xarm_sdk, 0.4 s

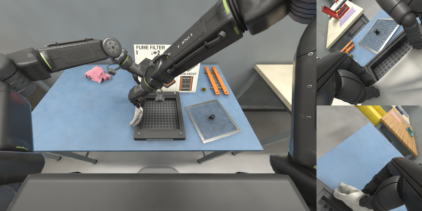R 389 85 198, 0 0 -100, 0 100 0, 0, tips 11 29 105, 16 41 105, 3 42 106, -11 39 103, -23 40 92. L 519 86 198, 1 0 -100, 0 100 0, 0, tips 14 -33 105, 17 -45 106, 4 -39 106, -11 -38 102, -23 -39 92. Base. Head 0 55. Camera 127 1 579, 57 0 -82, 0 -100 0
right.set_servo_cartesian([389.1, 85.3, 198.2, 179.9, -0.1, -180.0])
right.set_gripper_position(1)
right.move_thumb(10.6, 29.2, 105.1)
right.move_index(16.0, 41.5, 105.1)
right.move_middle(3.4, 42.4, 106.0)
right.move_ring(-10.9, 39.2, 102.9)
right.move_little(-22.9, 39.7, 91.8)
left.set_servo_cartesian([519.4, 85.5, 198.4, 179.9, 0.4, 179.8])
left.set_gripper_position(0)
left.move_thumb(13.8, -33.4, 105.2)
left.move_index(16.8, -45.5, 106.1)
left.move_middle(3.5, -39.4, 106.2)
left.move_ring(-10.7, -38.1, 102.0)
left.move_little(-23.5, -39.4, 91.9)
base.move(0.0, 0.0, 0.0)
head.move(0.1, 55.0)

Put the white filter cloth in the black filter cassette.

right.set_servo_cartesian([388.1, 37.9, 178.6, 179.9, -0.1, -180.0])
right.set_gripper_position(0)
right.move_thumb(14.2, 51.2, 96.5)
right.move_index(16.3, 30.4, 100.5)
right.move_middle(3.8, 35.9, 102.5)
right.move_ring(-10.7, 38.5, 102.6)
right.move_little(-23.4, 39.3, 91.5)
left.set_servo_cartesian([518.6, 38.4, 179.6, 180.1, -0.1, 179.8])
left.move_thumb(14.4, -53.4, 97.1)
left.move_index(16.4, -34.3, 101.9)
left.move_middle(4.0, -32.6, 101.9)
left.move_little(-23.4, -39.4, 91.9)
base.move(0.0, 0.1, 0.0)
